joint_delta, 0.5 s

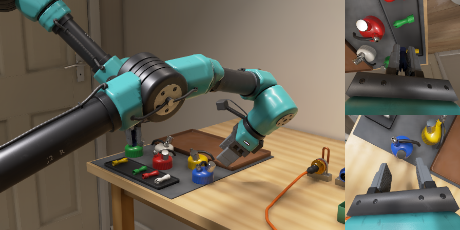R joints -7 65 43 20 90 -131, 758 -88 942, -33 60 -73, 71 67 22, 50. L joints -17 35 111 -34 40 116, 604 138 952, 9 1 -100, -95 29 -8, 14. Camera -9 -993 1366, 53 81 -26, 83 -55 -1

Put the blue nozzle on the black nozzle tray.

R503504416501577525500 L538540503516481467486
